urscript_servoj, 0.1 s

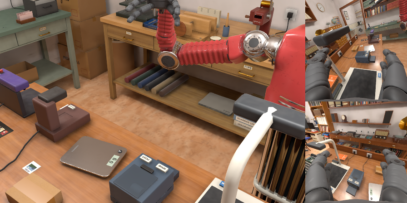R joints 36 66 39 117 -85 89 -85, 405 -446 563, 88 40 -24, 42 -91 0, 126, tips 18 -74 147, 18 74 147, -18 74 147, -18 -74 147. L joints 35 36 -10 139 -100 60 -109, 418 66 395, 40 -91 -12, -88 -35 -31, 126, tips 18 74 147, 18 -74 147, -18 -74 147, -18 74 147. Torso joints 466. Camera 1110 111 835, -66 -52 -54, -62 78 -1
servoj([0.6222, 1.1547, 0.6793, 2.0389, -1.4776, 1.5448, -1.4857]) # right
rq_move(0) # right
set_thumb([0.018, -0.074, 0.147]) # right
set_index([0.018, 0.074, 0.147]) # right
set_middle([-0.018, 0.074, 0.147]) # right
set_ring([-0.018, -0.074, 0.147]) # right
servoj([0.6039, 0.6342, -0.1740, 2.4334, -1.7390, 1.0520, -1.9016]) # left
rq_move(0) # left
set_thumb([0.018, 0.074, 0.147]) # left
set_index([0.018, -0.074, 0.147]) # left
set_middle([-0.018, -0.074, 0.147]) # left
set_ring([-0.018, 0.074, 0.147]) # left
set_torso([0.466])

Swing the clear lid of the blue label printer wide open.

servoj([0.5993, 1.1408, 0.6733, 2.0672, -1.5087, 1.5434, -1.4662]) # right
rq_move(13) # right
set_thumb([0.018, -0.067, 0.147]) # right
set_index([0.018, 0.067, 0.147]) # right
set_middle([-0.018, 0.067, 0.147]) # right
set_ring([-0.018, -0.067, 0.147]) # right
servoj([0.6039, 0.6337, -0.1742, 2.4320, -1.7388, 1.0513, -1.9029]) # left
